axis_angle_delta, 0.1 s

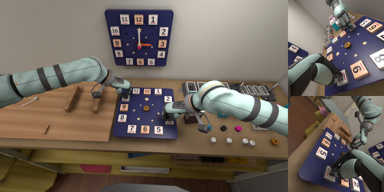R 404 -81 67, 0 1 -100, 34 94 1, 0, tips 13 40 103, 18 54 106, 4 41 104. L 507 106 67, 1 -1 -100, -34 94 -1, 0, tips 10 -37 103, 18 -41 105, 3 -41 105. Base. Head 3 44. Camera 145 3 542, 61 4 -79, 5 -100 -1

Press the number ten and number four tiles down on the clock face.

right position: 0.1 0.0 -0.9; rotation: -0.71 0.70 -0.01 0.4; gripper: 0.0; thumb: 0.0 -0.3 0.1; index: 0.0 -0.9 -0.1; middle: 0.0 0.1 0.1
left position: 0.1 0.1 -0.9; rotation: 0.43 0.89 -0.16 0.5; thumb: 0.4 -1.1 -0.4; index: -0.1 0.7 -0.3; middle: 0.1 0.4 -0.2
base: 0.0 0.0 0.0
head: 0.1 0.0
